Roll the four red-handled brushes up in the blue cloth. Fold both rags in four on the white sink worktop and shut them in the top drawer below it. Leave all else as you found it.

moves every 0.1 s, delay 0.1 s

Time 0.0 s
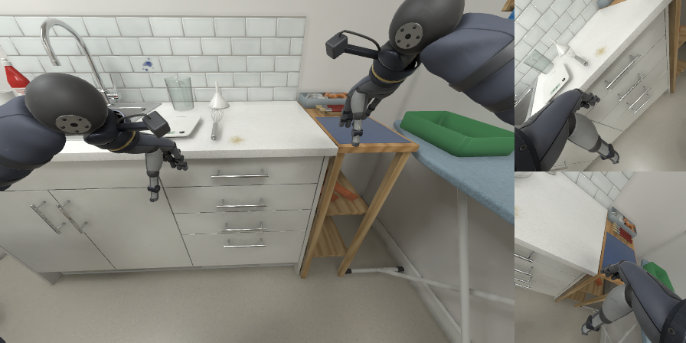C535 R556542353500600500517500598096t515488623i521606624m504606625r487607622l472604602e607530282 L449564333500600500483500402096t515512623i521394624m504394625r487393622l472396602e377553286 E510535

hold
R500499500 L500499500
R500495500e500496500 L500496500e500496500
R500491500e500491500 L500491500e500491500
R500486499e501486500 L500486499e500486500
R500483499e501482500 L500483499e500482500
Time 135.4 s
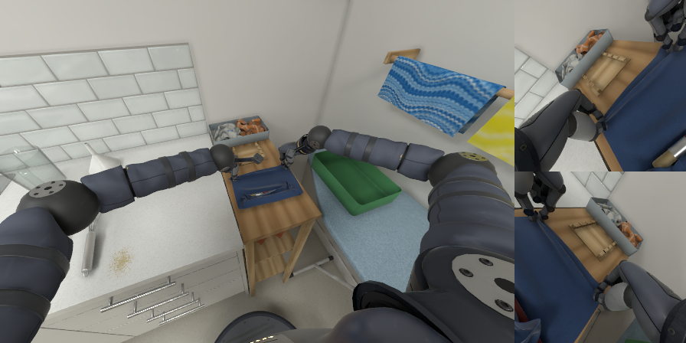C546 R529629382500600500440500580000t515541625i517553626m506544565r490540558l479540553e606568313 L478629367500600500505500400000t516460624i517447626m507456565r490459558l479460552e418565290 E480546

R501493499r499501499l500501499 L500493499r499499499l500499499
R500494499m500501499 L500494499r499499499
R500496500r500501499 L500496500r500498499
R500498500499501499500r500502499
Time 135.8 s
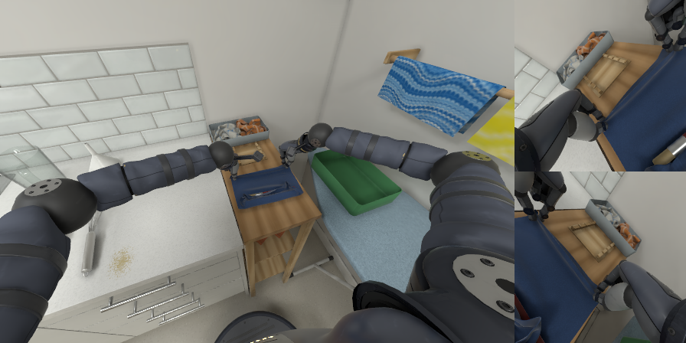C546 R529626382500600500440500580000t515541625i517553626m506545563r490541557l478542551e606567313 L478626366500600500505500400000t516460624i517447626m507455563r490458556l478458551e418564291 E480546

hold
R500500500500500500500
L500500499
hold
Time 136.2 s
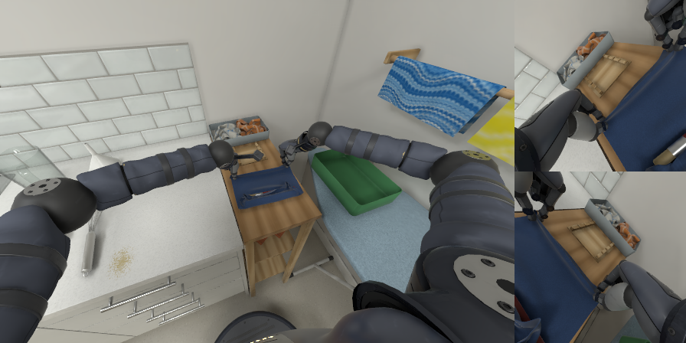C546 R529626382501600500440501580000t515541625i517553626m506545563r490543556l478542551e606567313 L478626366500600500505500400000t516460624i517447626m507455563r490457556l478458551e418564290 E480546

R500499499 L500499499
R500496497501500501500 L500496498
R501492496 L501492496501500500500
R502490495502500501500 L502490494502500500500
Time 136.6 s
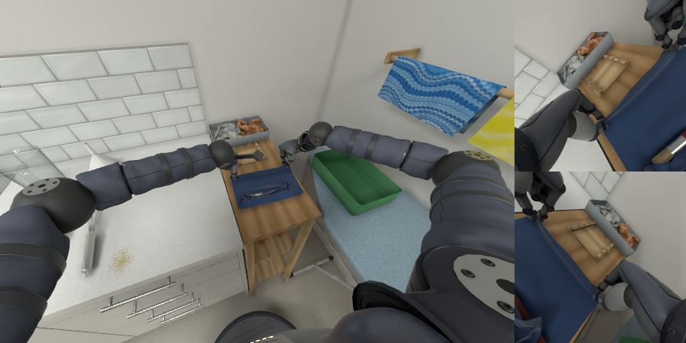C546 R529625382500600500440500580000t515541625i517553626m506545563r490543556l478542551e607567313 L478625366500600500505500400000t516460624i517447626m507455563r490457556l478458551e417563290 E480546

R501489495502500501500 L502489494503500500500
R501489494502500501500 L501489494
R501489494501499502500 L501489494502500500500
R502489494501499502500 L502489494502500500500
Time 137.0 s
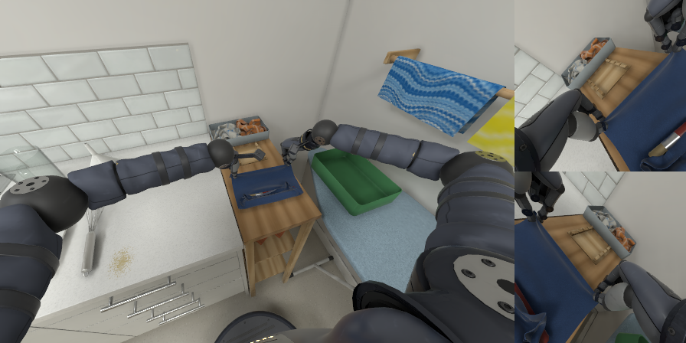C546 R530621380499600503440497580000t515541625i517553626m506545563r490543556l478542551e609566311 L479621364500600503505503400000t516460624i517447626m507455563r490457556l478458551e415561290 E480546

R502488493502500502500 L502488493503500500500
R503488491503500502500 L502488491503500501500e494491498
R503489489503500502500 L503489489503500501500e496491499
R504490488502500502500 L504489488503500500500e495494498
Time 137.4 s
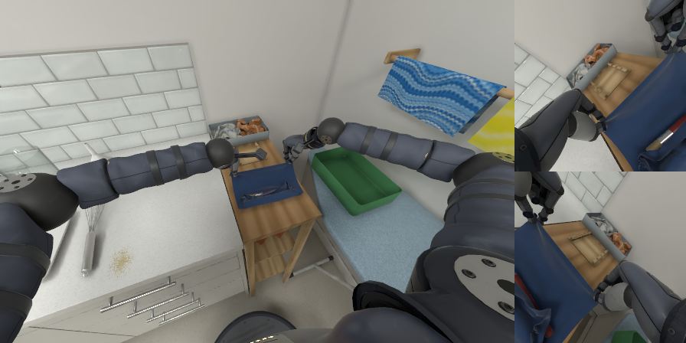C546 R531616377495600506440492580000t515541625i517553626m506545563r490543556l478542551e613564307 L480616361500600507505507400000t516460624i517447626m507455563r490457556l478458551e413559289 E480546

R504490487502500502500 L504490487503500500500e495495498
R504490486503500502500 L504490486504500500500
R505490485503500502500 L504490484504500500500
R505491484503500503500 L505491484504500500500
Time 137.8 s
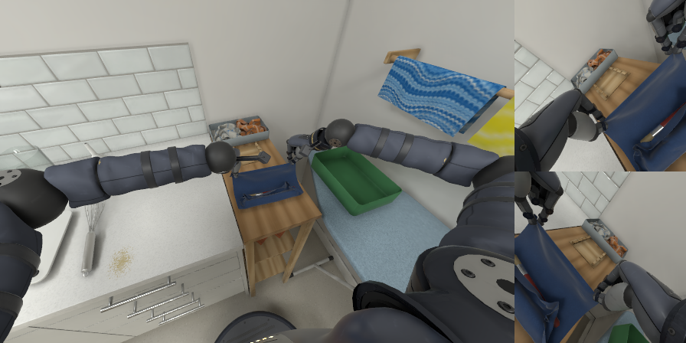C546 R533611371492599511440487579000t515541625i517553626m506545563r490543556l478542551e619560301 L482610355499599513505513401000t516460624i517447626m507455563r490457556l478458551e410556288 E480546

R506494483504500503500 L506494483504500501500
R506496482504500503500 L506496481505500501500
R506498481504500503500 L506497481505500500500
R506499480504500503500 L506499481505500500500e498500499
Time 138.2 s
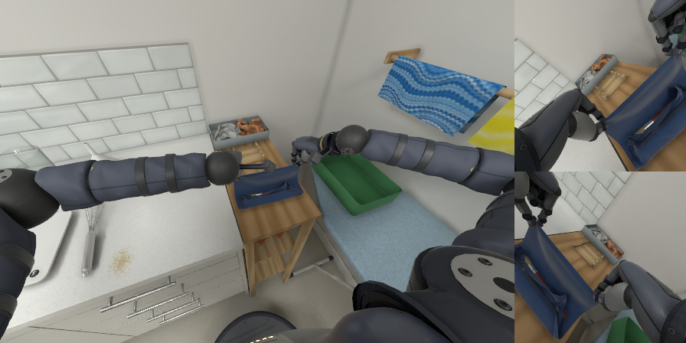C546 R535608364488598516441480578000t515541625i517553626m506545563r490543556l478542551e623558295 L484608348499598519505519402000t516460624i517447626m507455563r490457556l478458551e410556288 E480546

R506500481504500503500 L505501481505500500500e500498500
R506503482504500503500 L505503481505500500500e501503500
R506507483503500503500 L505506482504500501500e503507501
R506507484503500503500 L506507484504500501500e505507502
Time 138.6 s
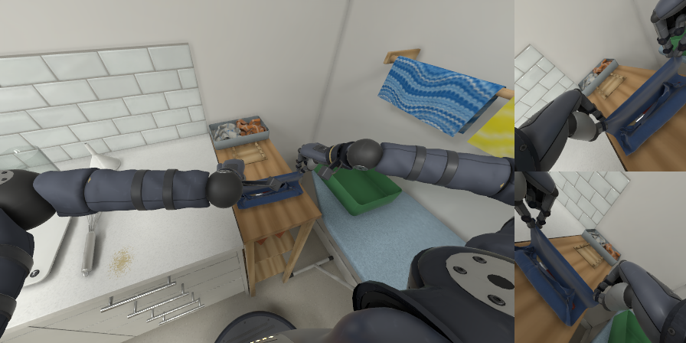C546 R538609356483596523442472577000t515541625i517552626m506545563r490543556l478542551e628554285 L487609340499596528505528404000t516460624i517447626m507455563r490457556l478458551e410557288 E480546

R505508485504500503500 L505508485505500500500e503508501
R504508486504500503500 L504508485505500500500e504508501
R504508486503500502500 L504508486504500500500
R504509488502500502500 L503509488503500500500
